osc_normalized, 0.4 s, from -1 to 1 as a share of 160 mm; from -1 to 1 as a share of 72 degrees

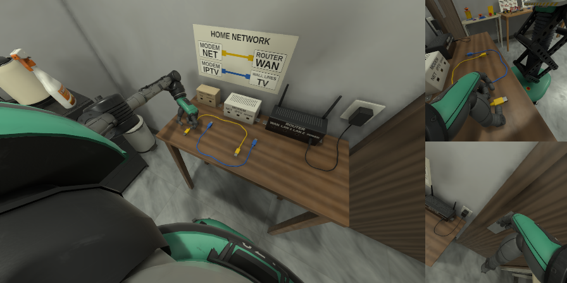R 458 -381 517, 0 0 -100, 100 0 0, 96, tips 15 -12 123, 21 106 124, 4 106 125, -13 107 122, -28 104 102. L 435 381 31, -46 -2 -89, -2 100 -1, 24, tips 16 -20 106, 17 -74 107, 6 -44 75, -10 -40 66, -22 -39 60. Base. Head 29 48. Camera 108 38 522, 51 32 -80, 48 -88 -4

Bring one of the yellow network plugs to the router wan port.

[0.000, 0.000, 0.000, 0.000, 0.000, 0.000, -1.00, 0.000, 0.000, 0.000, 0.000, 0.000, 0.000, 0.000, 0.000, 0.000, 0.000, 0.000, 0.000, 0.000, 0.000, 0.000, -0.008, 0.014, -0.032, 0.000, 0.000, 0.000, 0.50, 0.000, 0.000, 0.000, 0.000, 0.000, 0.000, 0.000, 0.000, 0.000, 0.000, 0.000, 0.000, 0.000, 0.000, 0.000, 0.000, 0.000, 0.000, 0.000, 0.000]
